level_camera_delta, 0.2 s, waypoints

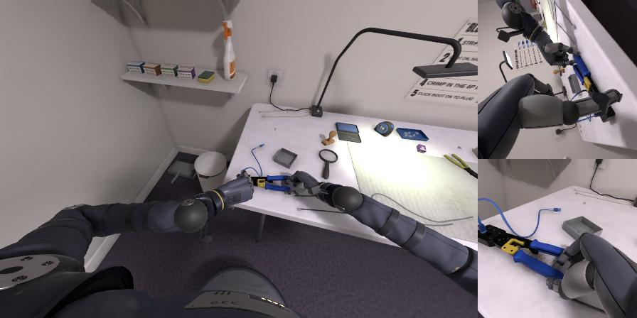R 192 556 334, -50 86 11, -1 -14 99, 5, tips 16 31 124, 16 58 125, 7 45 63, -10 43 56, -22 42 51. L 9 460 302, 7 47 88, -100 5 5, 15, tips 102 -15 87, 20 -47 109, 7 -42 72, -10 -40 65, -21 -39 58. Base. Head 9 49. Camera 1314, 0 75 66, 100 0 0

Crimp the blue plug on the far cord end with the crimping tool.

R501501500499500500495t502516495i502486495r500500500l501499500 L500500500500500500556t418527535i495443515m500498502r500500501l500500500 B500500500 E505499
